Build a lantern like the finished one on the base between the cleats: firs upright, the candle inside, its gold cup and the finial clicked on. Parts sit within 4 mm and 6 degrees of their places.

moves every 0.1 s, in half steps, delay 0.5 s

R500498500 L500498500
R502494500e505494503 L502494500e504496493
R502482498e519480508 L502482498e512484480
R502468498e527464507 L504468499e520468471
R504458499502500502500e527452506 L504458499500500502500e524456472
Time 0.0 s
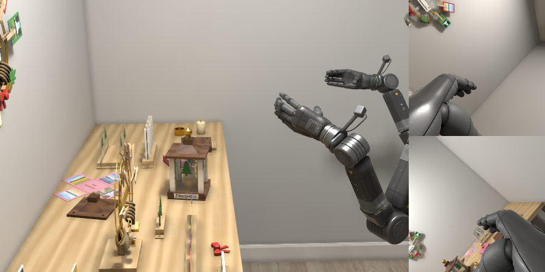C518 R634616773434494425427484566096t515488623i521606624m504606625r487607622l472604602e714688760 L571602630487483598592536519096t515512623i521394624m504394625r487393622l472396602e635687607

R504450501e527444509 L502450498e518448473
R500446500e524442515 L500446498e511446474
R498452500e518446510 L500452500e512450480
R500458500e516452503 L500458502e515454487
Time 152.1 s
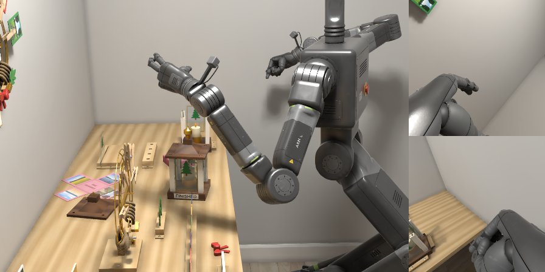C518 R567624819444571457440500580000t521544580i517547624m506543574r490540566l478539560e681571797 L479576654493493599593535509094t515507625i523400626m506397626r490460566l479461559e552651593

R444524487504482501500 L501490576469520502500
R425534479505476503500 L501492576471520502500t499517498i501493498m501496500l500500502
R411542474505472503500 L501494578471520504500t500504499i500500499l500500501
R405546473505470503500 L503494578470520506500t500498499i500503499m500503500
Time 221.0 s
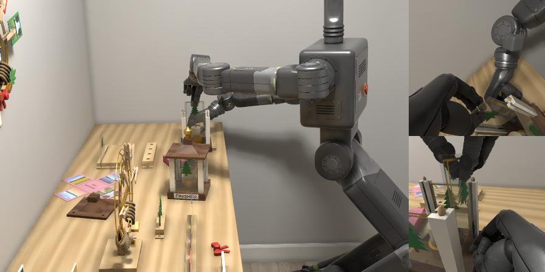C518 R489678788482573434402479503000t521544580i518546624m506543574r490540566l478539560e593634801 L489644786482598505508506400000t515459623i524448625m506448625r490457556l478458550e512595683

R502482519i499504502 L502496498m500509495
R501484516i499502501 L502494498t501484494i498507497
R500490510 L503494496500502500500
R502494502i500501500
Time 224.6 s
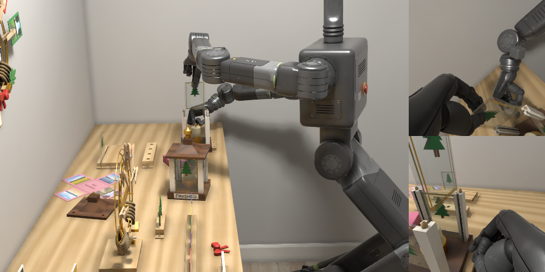C518 R489672795483574435402480503000t521544580i518547624m506543574r490540566l478539560e593630803 L490623785483598504505505400000t516460624i524448625m509449625r490457556l478458550e512585683

L501502496498506500500t501481492i497507497
L503502496498506500500t501482493m498510494e504494509
L501500496498504500500t501483493m501509495e505490507
R500496498 L500498498498502500500m501508496
Lt501484494i499508497
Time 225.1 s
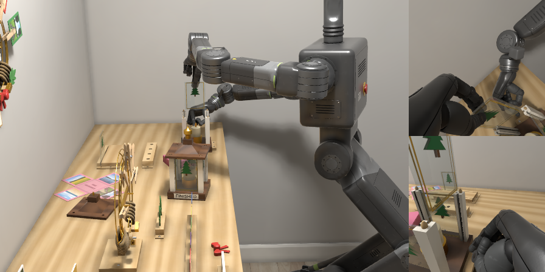C518 R489672795483574435402480503000t521544580i518547624m506543574r490540566l478539560e593630803 L490624786483598504503505400000t516460624i524447625m509448625r490457556l478458550e512585683

hold
hold
L503496496500502500500t500484494i498507497
L503496496500504498500
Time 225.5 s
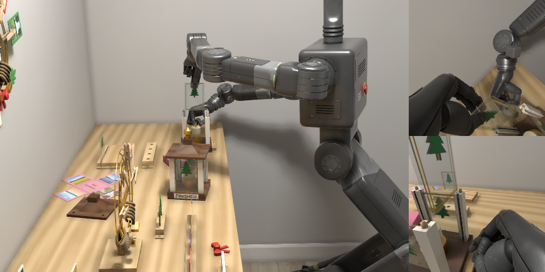C518 R489673795483574435402480503000t521544580i518547624m506543574r490540566l478539560e593631803 L490624786484599503499503400000t515460624i523447625m506449625r490457556l478458550e512584684

L503498496502506498500
L503498495502506498500
L501498494500504498500
L501496496500504500500
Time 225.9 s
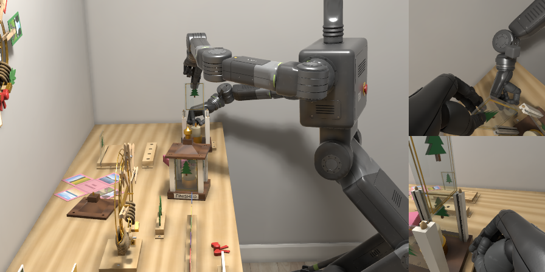C518 R489672795483574435402480503000t521544580i518547624m506543574r490540566l478539560e593630803 L490624786484599503499503400000t515461624i524447625m505448625r490457556l478458550e513584685

L502496498500504500500
hold
hold
L501500496500498500500
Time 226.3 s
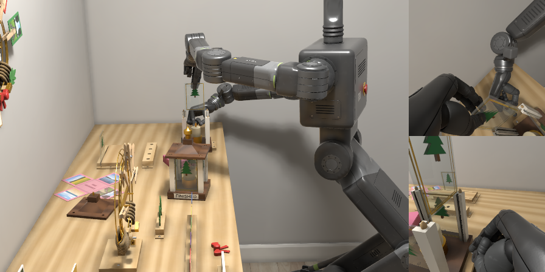C518 R489672795483574435402480503000t521544580i518547624m506543574r490540566l478539560e593630803 L490624786485599504495504400000t515461624i523447625m505449625r490457556l478458550e513585684

L501502496
L503504496
L503504496
L501504496
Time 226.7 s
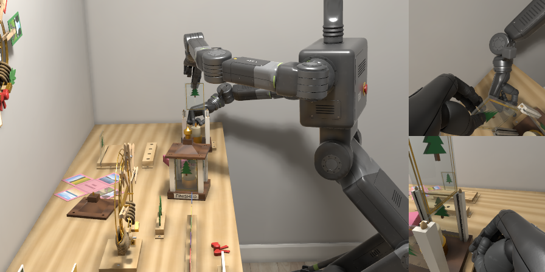C518 R489672795483574435402480503000t521544580i518547624m506543574r490540566l478539560e593630803 L490624786486599504493503400000t515461624i523447625m505449625r490457556l478458550e513585685

L501504496
L501504496
L503502496
L503500496
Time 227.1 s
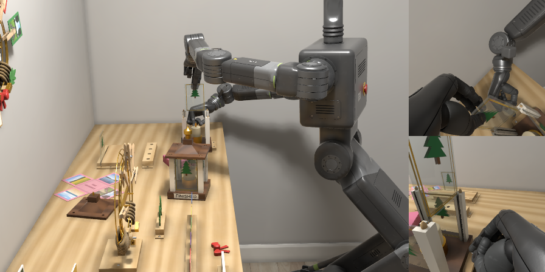C518 R489672795483574435402480503000t521544580i518547624m506543574r490540566l478539560e593630803 L490625786486599504493503400000t515461624i523447625m505449625r490457556l478458550e513585685

Lt499484494
L501498496
hold
R502496498 L501500496
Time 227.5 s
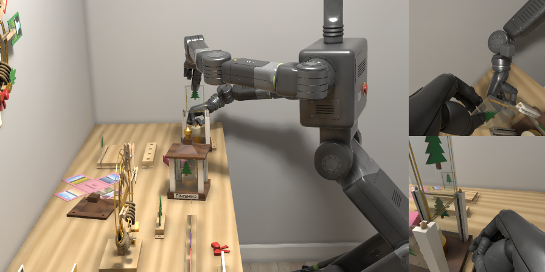C518 R489672795483574435402480503000t521544580i518547624m506543574r490540566l478539560e593630803 L490627786486599504494503400000t515461624i523447625m505449625r490457556l478458550e513586685

R507488504 L501508496
R514476511 L502522498
R524462521 L502536498
R531450529 L502548498
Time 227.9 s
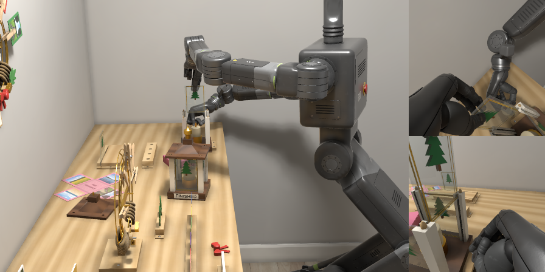C518 R489672795483574435402480503000t521544580i518547624m506543574r490540566l478539560e593630803 L490627786486599504494503400000t515461624i523447625m505448625r490457556l478458550e513586684

R534446531 L503552496500498502500
R537442528 L503554496
R541434518503508496500e552464535 L501554496e504524503
R545424511504516493500e567450540 L501554496
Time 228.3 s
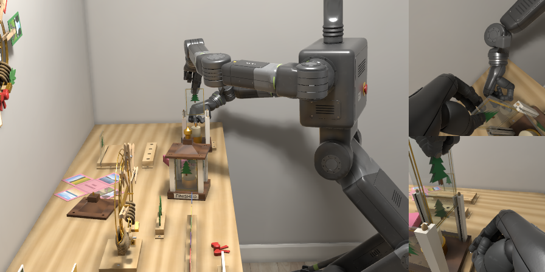C518 R490670797483574435402480503000t521544580i518547624m506543574r490540566l478539560e594630804 L490630786486599504494503400000t515461624i523447625m505448625r490457556l478458550e513588684

R548416504506522489500 L503544496
R549412498507524487500 L503538496
R550412494507526487500 L501528496
R550412494507526487500 L501518496
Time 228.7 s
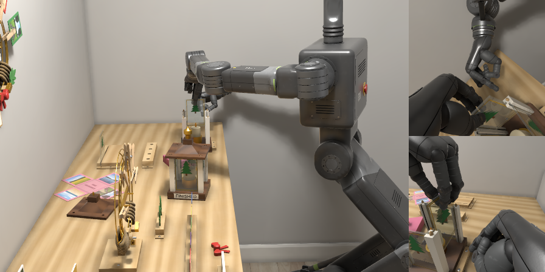C518 R498658804483574435402481504000t521544580i518547624m506543574r490540566l478539560e602625810 L490643786485599503494503400000t515461624i523447625m505448625r490457556l478458550e513594684

R550410494507526487500 L500508498
R548412493505524487500
R546416495504524489500
R542422496504522489500
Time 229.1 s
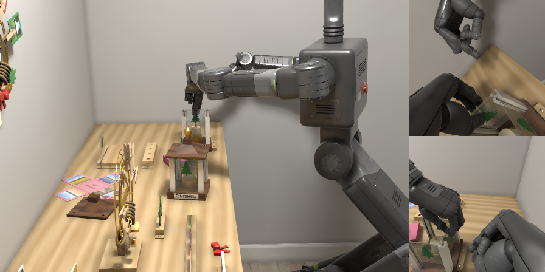C518 R508640806479579443403488520000t521544580i518547624m506543574r490540566l478539560e618613818 L490653786485599504494503400000t515461624i523447625m505448625r490457556l478458550e514599685

R531442496504516491500
R519462496503510495500
R509482496
hold
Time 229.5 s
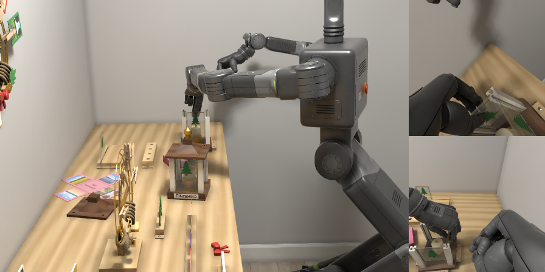C518 R519622805476584451407495538000t521544580i518547624m506543574r490540566l478539560e629600821 L490655786485599504494503400000t515461624i523447625m505448625r490457556l478458550e514601685

R500498498
hold
Lt499488496i499505498m500506497
Lt499496499i500502500m500502499
